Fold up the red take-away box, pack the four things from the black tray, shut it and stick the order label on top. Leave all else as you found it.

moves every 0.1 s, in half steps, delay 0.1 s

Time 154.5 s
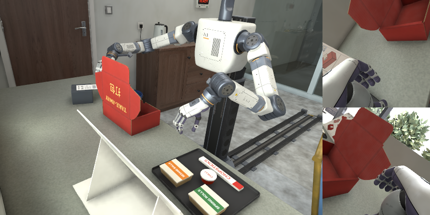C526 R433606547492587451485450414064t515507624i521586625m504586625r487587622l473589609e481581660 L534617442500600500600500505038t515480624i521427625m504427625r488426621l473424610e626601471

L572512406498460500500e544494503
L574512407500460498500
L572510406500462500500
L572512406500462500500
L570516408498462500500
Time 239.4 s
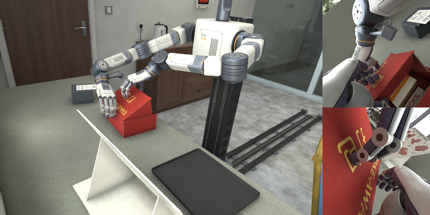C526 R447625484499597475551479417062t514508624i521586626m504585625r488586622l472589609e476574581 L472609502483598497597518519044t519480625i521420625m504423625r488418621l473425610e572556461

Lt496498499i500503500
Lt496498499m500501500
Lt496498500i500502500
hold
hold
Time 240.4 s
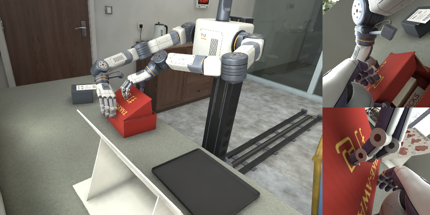C526 R447625484499597475551479417062t514508624i521586626m504585625r488586622l472589609e476574581 L472609502482598496596519520049t518486625i521421626m504423625r488419621l473425610e573557461

L500464496490492537500t501503500i500495500m501496500r500496500l500496500e521520491
L500466494490490535500t500505500i500492500m500492500r500493500l500491500
R500498500 L504470494490490535500t498517499i500482500m500481500r500485500l500482497
R494478496 L516482499490488537500t497526496i500480499m500476500r500478500l500478494
R490452493 L532492504490486537500t495525494i500485499m500480500l500483494
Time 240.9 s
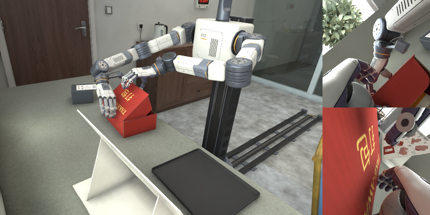C526 R447625484499597475551479417062t514508624i521586626m504585625r488586622l472589609e476574581 L471599501455588487585547524068t519496625i521412626m504414625r488411622l473415609e577562459

R486432499 L546504509488484537500t496517494i500492499l500491496
R487432511t501499500i500501500m500501500 L552510509487484539500i500496499l499496498e526562508
R492438524504500498500 L550516509485484539500t499502498e525562510
R499462522506500496500 L534512506490490527500t500497501l499498499e515542509
R501484510 L516508503t501492504
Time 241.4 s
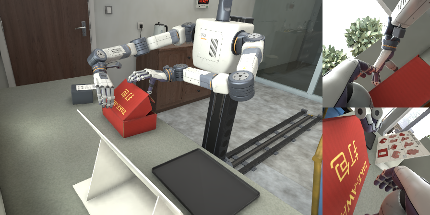C526 R445612485499597476551480417063t515508624i521586626m504586625r488586622l472589609e473567584 L480599502433568471563573527096t514522618i521396625m504394625r488394622l472397603e583576460

Lt501492504
Lt501493503l500499500
hold
Lt501496501
R500498502
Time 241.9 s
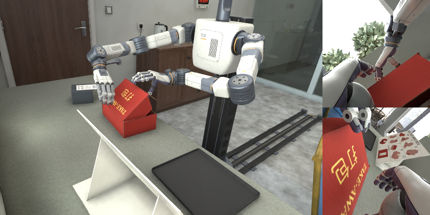C526 R445610487500598478551481416064t515507624i521586626m504586625r488586622l472589609e473566584 L481600502430564469559577526096t515514622i521396625m504394625r488394622l472396602e584578461

R502490506502500498500 L508504501497498508500t500497501
R503480514506500498500 L518508501493494516500t500498501
R510472527512500495500 L528514500488488523500
R520468537518500493500 L532516498484486531500t500501500
R525470542521502489500 L530518496480484535500e503542520
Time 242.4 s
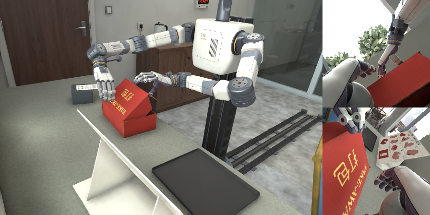C526 R446607490501598482551484415064t515507624i521586626m504586625r488586622l472589609e471565587 L484600502426556464551583525096t515511623i521396625m504394625r488394622l472397603e586583462

R527472542521500489500 L524516496480486537500e496538524
R527474542523500489500 L516512497480486537500e490534525
R525474542523500489500 L510510499480490535500e488530525
R527474542523500487500 L500504498484494525500
R525474540521500489500 L494500496489496515500
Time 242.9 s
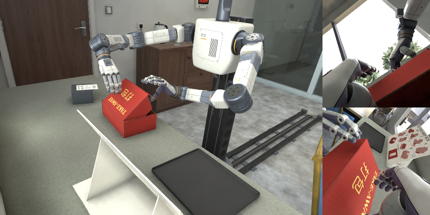C526 R453600500509600500550495413064t515507624i521586626m504586625r488586622l472589609e468560593 L489603501419526448521597514096t515512623i521396625m504394625r488394622l472397603e585592467

R516482525514500493500
L498500498498500502500
hold
hold
hold
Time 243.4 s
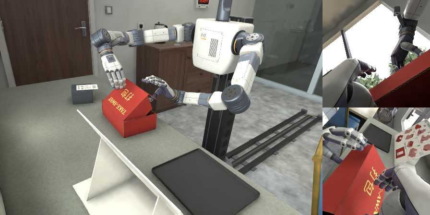C526 R456596506514598510549501413064t515507624i521586626m504586625r488586622l472589609e467558594 L489602500418517446514599509096t515512623i521396625m504394625r488394622l472397603e584593469

R504504502 L506492502509500487500
R506506502 L514482503518500473500
R508510505 L518470505522500465500
R508510505 L514462505522500465500e505470480
R508510505 L502458502522500465500e495464482
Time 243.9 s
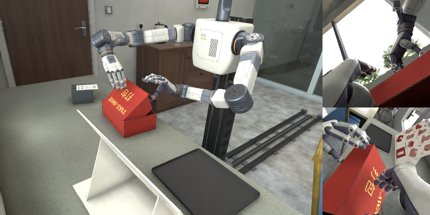C526 R457597507514599510549501413064t515507624i521586626m504586625r488586622l472589609e467559595 L491600501422534448528594518096t515512623i521396625m504394625r488394622l472397603e587591466

R506510504 L488454495522500465500e487460483
R506510504 L475460484522500467500e485460485
R508508505 L464468476520500469500e481460489
R508508505 L462492473518500475500e486472493
R508508505 L463516478513500481500e490486499
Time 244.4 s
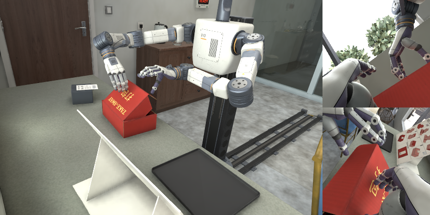C526 R459599508514598510549501413064t515507624i521586626m504586625r488586622l472589609e466560597 L488591499435562457552578534096t515512623i521396625m504394625r488394622l472397603e584581462

R508510505 L471534482507500488500
R508512505 L477538484
R508514505 L481540485
R510514507 L481538487
R510516507 L485534489
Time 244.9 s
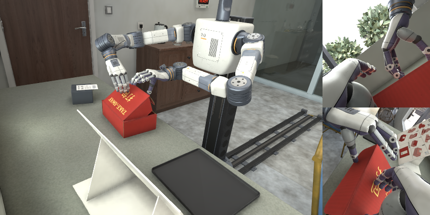C526 R461602509514599510549501413064t515507624i521586626m504586625r488586622l472589609e466562600 L481598494441571461559571539096t515514622i521396625m504394625r488394622l472397603e583581463

R512520507 L490532493
R511522509 L496530498t500497501e502508502
R511524509i500499500e497506514 L500528500e502508502
R510524507 L502522502t500496501e502506502
R510524507 L504516502
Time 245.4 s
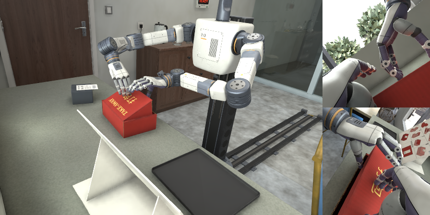C526 R463606511514599509549501413064t515507624i520587625m504586625r488586622l472589609e466564603 L479606493441571461559571539096t515515622i521396625m504394625r488394622l472397603e583584464

R508518505i501499499 Lt499495501
L500502500t499495501
Lt499495502
Ri501500500
Lt500495502
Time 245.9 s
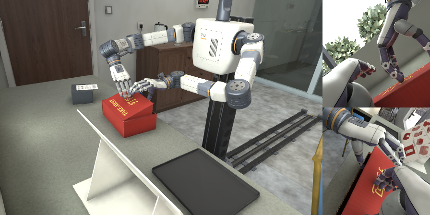C526 R464609511514599510549501413064t515507624i521586625m504586625r488586622l472589609e465565604 L480608494441571461559571539096t515513622i521396625m504394625r488394622l472397603e583585464

Ri501500501
Ri500500501 Lt500494501
R504510502498500502500 L506498500t500494502
R508522507496500506500 L516496505
R511534509495500510500 L526488506502502498500
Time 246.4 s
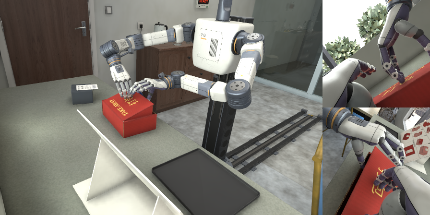C526 R465610512514599509549501413064t515507624i521585625m504586625r488586622l472589609e465565604 L481608494441571461559571539096t515512623i521396625m504394625r488394622l472397603e584585464

R512536507493500512500 L532480502504506494500
R510534507493500514500i500501500 L533472486507512488500
R508532505491500513500 L530472474509518483500t500502499
R506528502493500512500 L523470461512522477500t500504499e557434454
R504526502493498510500 L519476453514528473500t500504499e563424456
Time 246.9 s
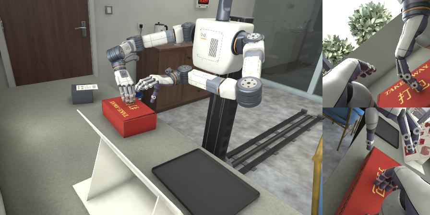C526 R467617513504600502549500413064t515507624i521586625m504586625r488586622l472589609e465569610 L488603492444577469568563537096t515509624i521396625m504394625r488394622l472397603e591580459

R502520502 L513482449512530473500e565422460
R500518502 L511488449512530475500
R498520502502500500500 L506492462507522482500
R498520502502500500500m501502501 L501496480505512490500
Rt500501500
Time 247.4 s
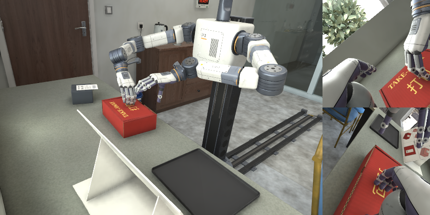C526 R467619513500600499549499413064t515507624i521586625m504585624r488586622l472589609e465571612 L492599482456589487585546524096t515512623i521396625m504394625r488394622l472397603e605564451

Rm501503502
hold
Ri500499500
hold
L494504498
Rm501504502
Rt499501501
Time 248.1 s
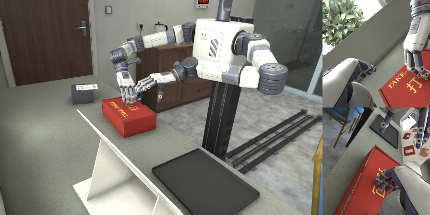C526 R467619513500600499549499413064t515507624i521586625m504585625r488586622l472589609e465571613 L491599482456589488586545524096t515512623i521396625m504394625r488394622l472397603e605563450

Rt499502501
hold
Rm501505502
R498508504502500498500t499507500i500492500m500493501r500492500l500493500 L496502498500502500500t500492501i500508500m500509500r500508500l500507504
R495474510498506498500t500510499i500488500m500489500r500488500l500489500 L492504493500508496500t500489501i500512500m500512500r500512500l500510505
R489446517494514498500i500490500l500490499 L489504489498512494500t500485501i500513500m500512500r500512500l500510505
R482438527486524499500t500503500m500494499r500495500l500497499e490472559 L489502489499516492500t500487500i500512500m500512500r500512500l500511503
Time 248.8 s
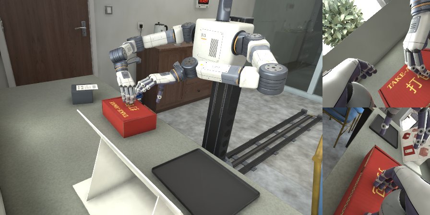C526 R467618514500600499548499412052t515513625i521579625m504581626r488580622l473582610e465571614 L491600481457589489587545522088t515505624i521404625m504401625r488401622l472403606e605563450

R479458539482530499500t500503500m500498500l500499500e495482576 L488500493499516492500t500488500i500514500m500512500r500512500l500511502
R477478545480534497500t500507499i500495499m500497499 L489502491499516492500t500487500i500513500m500512500r500512500l500514501
R475484542480536497500t500501500i500499500m500499500l500499500 L489504491499516492500t500487500i500512500m500512500r500512500l500511500
R475488542480536497500t500501500 L489504489499516492500t500489500i500511500m500512500r500512500l500510500
R477486541480536499500i500502500 L489504491499516490500t500491500i500505500m500511500r500511500l500503500
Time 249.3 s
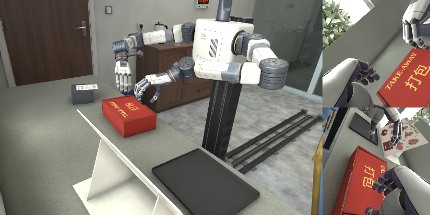C526 R462608522500599485525486404037t515521624i521572625m504573625r488575622l473577609e465567632 L488600479462592493592539510050t515486624i521423625m504419625r488419622l473422610e604557450

R479486543478534499500 L489502491499518492500t500498500i500505500m500505500r500505500l500504500
R477488543478534499500i500501500 L489502491499518492500t500497500i500502500m500504500r500504500
R475492542480534499500 L489504489499516492500t500500499i500501500m499500500
R475494540480536501500 L489504491499516490500t501488498i500505499m500504499
R477496539480536501500 L489504491501516490500t500498500i500501500m500501500e480456505
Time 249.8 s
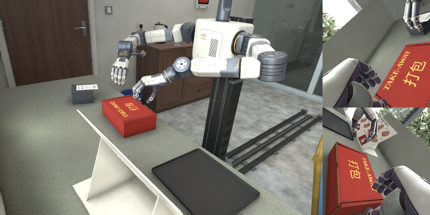C526 R456605531494595469496469405040t515519624i521574625m504574625r488575622l473577609e469567650 L486601477468595497595532496033t515478624i521431625m504430625r488430622l473428609e601550450

R477500539480536503500 L489502491501516492500t501489498i500506499m500503499
R475504538482536505500 L489502489499516492500t499504501i500498501m500499501
R474508536482536507500 L489502489499516492500
R474512534481536509500 L489502489499516492500e478486507
R472516534483536511500 L489504491499516492500e476496506
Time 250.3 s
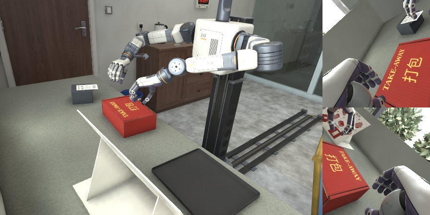C526 R449605540480588458471453417040t515519624i521574625m504574625r488575622l473577609e475570663 L483602475475597500595525483027t515473624i521432625m504431625r488430622l473428609e596542451

R472518532483536513500 L489504491499516492500e482504505
R470520530485536513500 L489504491499516492500e480516505
R472522530485534515500 L489504489499516492500e482516505
R470524530485536515500 L489504491499518492500
R472526530485536515500 L488502493499518492500
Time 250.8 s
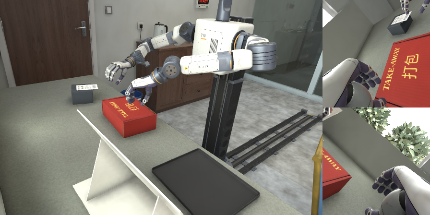C526 R442609548459579455454439435040t515519624i521574625m504574625r488575622l473577609e484583668 L481603472482598502594518470030t515476624i521431626m504431626r488430622l473428609e591544452

R470526530485536515500 L489504491499516492500
R470526528485536517500e539564486 L489504491499516492500
R470526528485536515500e539564481 L489504491499516492500
R470526526485536515500e542564475 L487502491499516490500
R470526528487536515500 L487502491499516490500
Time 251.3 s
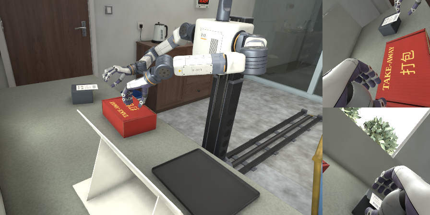C526 R434614555437567461446426459040t515519624i521574625m504574625r488575622l473577609e494598666 L478604471489599503589512457030t515476624i521431626m504431626r488430622l473428609e585548454

R470526528487536515500 L489504491499516492500
R474522524487532513500 L491506491498514494500
R485512515491520509500 L494502496500510496500
hold
hold
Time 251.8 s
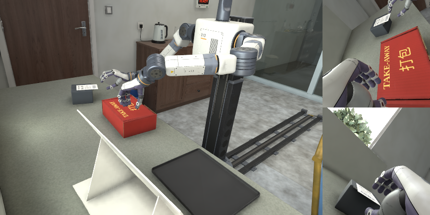C526 R427619561422556473447417482040t515519624i521574625m504574625r488575622l473577609e503611659 L476605469495600503584506446030t515476624i521431626m504431626r488430622l473428609e578550458

hold
R500500498
hold
L502498500
hold
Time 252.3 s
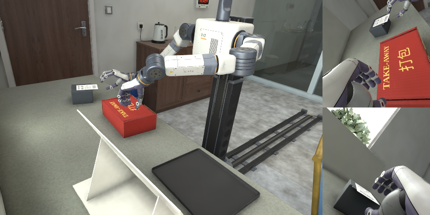C526 R427619561421556473447417482040t515519624i521574625m504574625r488575622l473577609e503611659 L476605469495600503584506446030t515476624i521431626m504431626r488430622l473428609e577550458

hold
hold
R469506486
R439510476
R432508474
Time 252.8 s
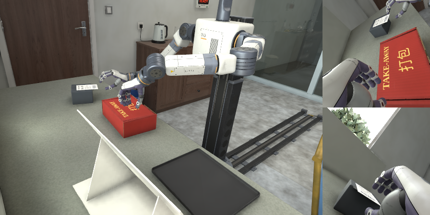C526 R424620560421556473447417482040t515519624i521574625m504574625r488575622l473577609e502611658 L476604469495600503584506446030t515476624i521431626m504431626r488430622l473428609e578550458

R445504480
R469500490e481496483
R488498497
hold
hold
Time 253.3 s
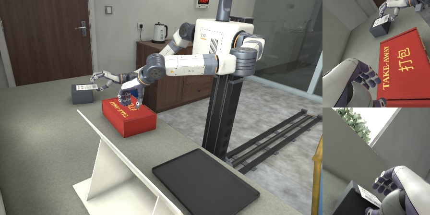C526 R414620557421556473447417482040t515519624i521574625m504574625r488575622l473577609e498612651 L476604469496600503584506446030t515476624i521431626m504431626r488430622l473428609e578550458

hold
hold
hold
R500500502
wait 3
Rt500505500i500495500m500495500r500495500l500494500
hold
Ri500495500m500495500r500495500l500494500
Rt500504500i500495500m500495500r500495500l500495500
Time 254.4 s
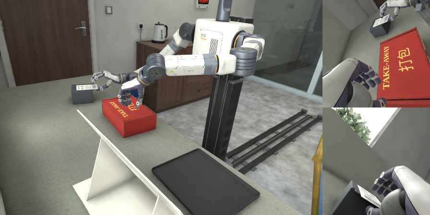C526 R414620557421556473447417482031t515523624i521570625m504570625r488571622l473572609e498611651 L476604469495600503584506446030t515476624i521431626m504431626r488430622l473428609e578550458

Rt500504500i500495500m500495500r500495500l500495500
Ri500495500m500495500r500495500l500495500
Rt500504500i500495500m500495500r500495500l500495500
Rt500504500i500495500m500495500r500495500l500495500
Rt500504500i500495500m500495500r500495500l500495500
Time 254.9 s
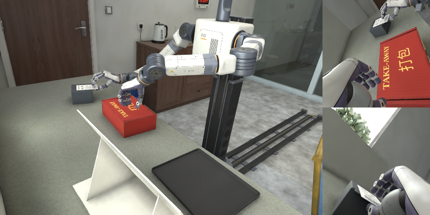C526 R414620557421556473447417482019t515528624i521563625m504563625r488564622l472565609e498611651 L476604469495600503584506446030t515476624i521431626m504431626r488430622l473428609e578550458

Rt500504500i500495500m500495500r500494500l500495500
Rt500504500i500495500m500495500r500494500l500495500
Rt500504500i500495500m500495500r500494500l500495500
Rt500505500i500495500m500495500r500494500l500495500
Rt500505500i500494500m500495500r500495500l500495500
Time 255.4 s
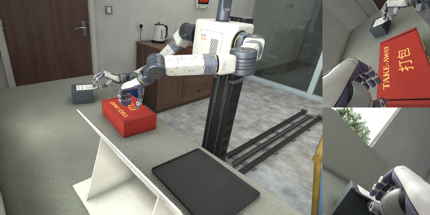C526 R414620557421556473447417482006t516534624i521556626m504555625r488555622l472557609e498611651 L476604469495600503584506446030t515476624i521431626m504431626r488430622l473428609e578550458

Rt499505500
Rt499505500m500499500
Rt500506498i499496498m500498498r500496500l500496500
Rt501512495i499493497m500496497l500496500
Rt502517493i499490496m500494497r501496498
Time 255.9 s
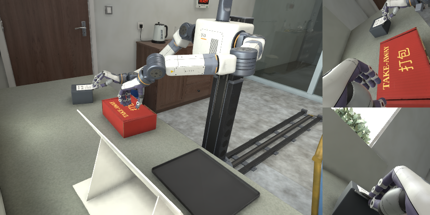C526 R414620557421556473447417482000t515538625i521552626m504552626r487551623l472551609e498611651 L476604469495600503584506446030t515476624i521431626m504431626r488430622l473428609e578550458

Rr501496498
hold
Rr500497498
R502494500
R506480502
R514456505
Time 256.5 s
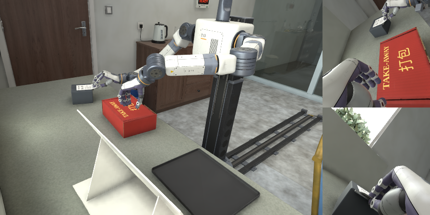C526 R414620557421556473447417482000t515539624i521551626m504551625r487550622l472549609e498611651 L476604469495600503584506446030t515476624i521431626m504431626r488430622l473428609e578550458

R525432510
R540420501t501511496r501500500
R555420482500496500500t501508497i499492497m501497499e486484505
R567436454500492500500e487498483
R571458432500488500500e493512459
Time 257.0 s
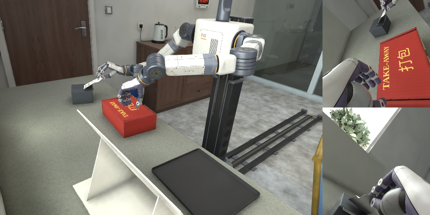C526 R422605557422556473447417482000t515541623i521551626m504551625r488548621l472549609e496608654 L476604469495600503584506446030t515476624i521431626m504431626r488430622l473428609e578550458

R571476418500488500500e500526442
R572482412500488500500e502528434
R574480413500486500500e503526430
R572480412500486500500e505524428
R572482412500486500500e505522424
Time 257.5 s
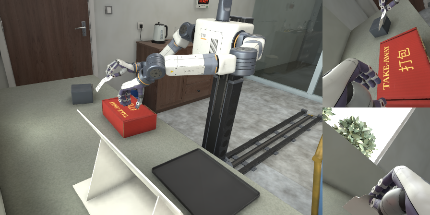C526 R439598538425556465449417477000t515540624i521551626m505550625r488548621l472549609e495613641 L476604469496600503584506446030t515476624i521431626m504431626r488430622l473428609e578550458

R572482412500486500500e507518422
R572482414500486500500e509516422
R572482414500486500500e513512421
R572482412500486500500e515510419
R572480412500486500500e515504417
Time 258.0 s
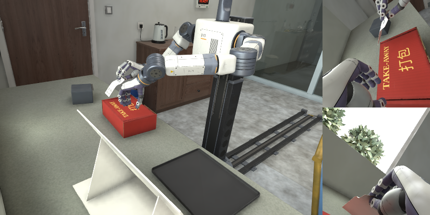C526 R457593517429556457452417471000t515540624i521551626m505550625r488548621l472549609e497618622 L476604469496600503584506446030t515476624i521431626m504431626r488430622l473428609e578550458

R557486432500488500500e512502435
R533492462e508500464
Re503500490 L500500500
hold
hold
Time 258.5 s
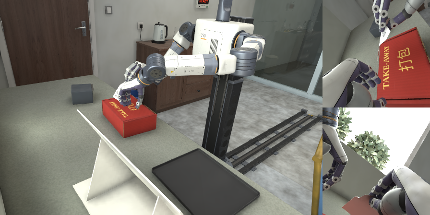C526 R468590503432556452455417468000t515540624i521551626m505550625r488548621l472549609e500618610 L476604469495600503584506446030t515476624i521431626m504431626r488430622l473428609e578550458

R500532500
R502562500
R504576504t502510497e520516527
R508566507t502509497e519512523
R511560509e517512521
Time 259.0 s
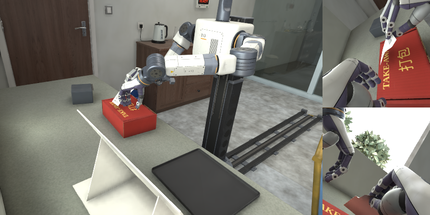C526 R469599503432556452455417467000t515540624i521551626m505550625r488548621l472549609e503621613 L476604469495600503584506446030t515476624i521431626m504431626r488430622l473428609e578550458

R515556509e521512521
R519554511e521512521
R519548513e521512521
R515532511e513508513
hold
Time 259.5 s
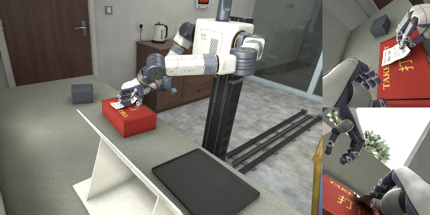C526 R473613506432556452455417468000t516540624i521551626m505550625r488548621l472549609e507624619 L476604469495600503584506446030t515476624i521431626m504431626r488430622l473428609e578550458

hold
hold
hold
hold
hold
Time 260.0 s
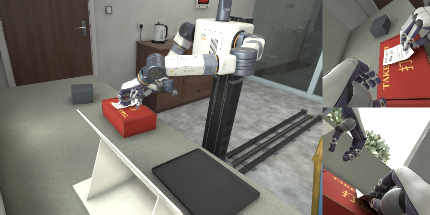C526 R473615506432556452455417468000t516540624i521551626m505550625r488548621l472549609e508624620 L476604469495600503584506446030t515476624i521431626m504431626r488430622l473428609e578550458

R498500500
hold
hold
hold
L478514535498500498500
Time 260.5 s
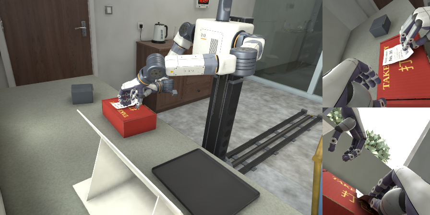C526 R473615506433556452455417468000t516540624i521551626m505550625r488548621l472549609e508624620 L476604469495600503584506446030t515476624i521431626m504431626r488430622l473428609e578550458

L455528571496502494500e446496531
Re500500498 L438538598495504492500
L436536596494504494500
R500498500 L438536598494504494500
L444542591
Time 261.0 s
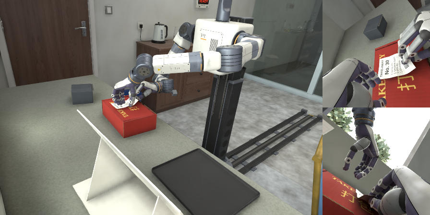C526 R473614506432556452454417468000t516540624i521551626m505550625r488548621l472549609e508624620 L466610484500600501583500444030t515476624i521431626m504431626r488430622l473428609e565550465

L458542565496502496500
L476542536
L491528513
hold
Li500497500m500497501
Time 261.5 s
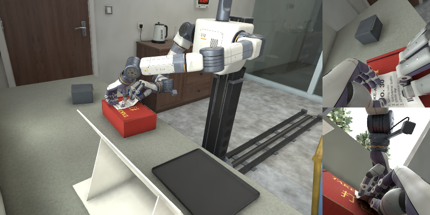C526 R473614506432556452455417468000t516540624i521551626m505551625r488548621l472549609e508624620 L457618498503600498582497443028t514476624i521434625m504433625r488430622l473428609e554554476

Rt502510497 Lt501500500i500496500m500497501
Rt502509497 Lm500496501
L498502500500500500500t501499500i501495501
Lm500495501
Li501495501m499495501
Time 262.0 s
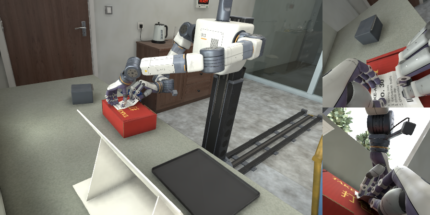C526 R473614506432556452455417468000t516540624i521550625m505551625r488549621l472549609e508624620 L457618498502600498582497443028t514476624i521433624m504433624r488430622l473428609e554554476

L500502498m499496501
Li500497501
L500500500m500498502
hold
hold
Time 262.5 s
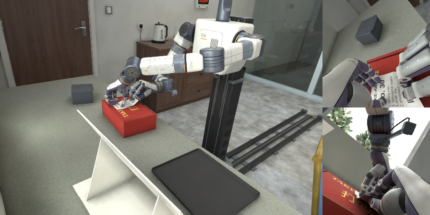C526 R473614506432556452455417468000t516540624i521551625m505551625r488549621l472549609e508624620 L457618498502600498582497443031t515475624i522429626m503429625r488430622l473428609e554554476

Li499501500m500499501
Rt502507498i499494498m500498499 Lt500505500i499497499m500494500r500495500l500495500
Rt501503499i500498499m500499499 Lm501493500
R500502500t500499500i500501500m500501500r500501500l500501500 Lt500505500i500497500m501492500
Rt500497500i500504500m500503500r500503500l500503500
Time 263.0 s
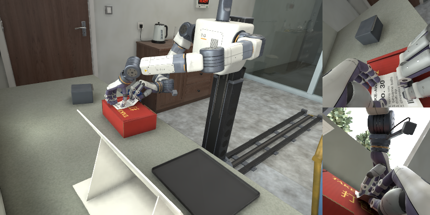C526 R473614506432556452455417468000t516539624i521551626m505551625r488549621l472549609e508624620 L457618498502600498582497443037t515478624i521426625m504427625r488427622l473425610e554554476

R500500500t500495500i500505500m500505500r500506500l499505500
Rt500489500i500512500m500512500r500510500l499514501
R498500500t500488500i500510500m500510500r500509500l500511500 Li500501500
Rt499489500r499509501l500508500 Lm500499501
R502500502t499492500l501505500
